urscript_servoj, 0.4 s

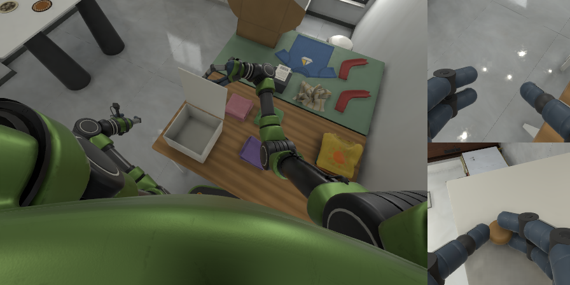R joints -11 27 70 113 -89 103, 563 108 321, -27 92 -29, -2 -31 -95, 10, tips 0 -16 145, 12 7 145, -12 14 146. L joints 55 -11 124 50 -104 46, 409 457 185, 63 27 -73, 22 -96 -17, 40, tips 0 29 146, 12 -28 146, -12 -28 147. Torso joints 672. Base. Camera 88 9 871, 35 5 -93, 15 -99 0
servoj([-0.1868, 0.4747, 1.2133, 1.9684, -1.5516, 1.7969]) # right
rq_move(235) # right
set_thumb([0.000, -0.016, 0.145]) # right
set_index([0.012, 0.007, 0.145]) # right
set_middle([-0.012, 0.014, 0.146]) # right
servoj([0.9576, -0.1841, 2.1650, 0.8752, -1.8172, 0.8036]) # left
rq_move(174) # left
set_thumb([0.000, 0.029, 0.146]) # left
set_index([0.012, -0.028, 0.146]) # left
set_middle([-0.012, -0.028, 0.147]) # left
set_torso([0.672])
set_base([0.000, 0.000, 0.0000])

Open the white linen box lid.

servoj([-0.1839, 0.4920, 1.1710, 1.9821, -1.5489, 1.8018]) # right
rq_move(255) # right
set_thumb([0.000, -0.002, 0.139]) # right
set_index([0.012, 0.006, 0.145]) # right
set_middle([-0.012, -0.004, 0.138]) # right
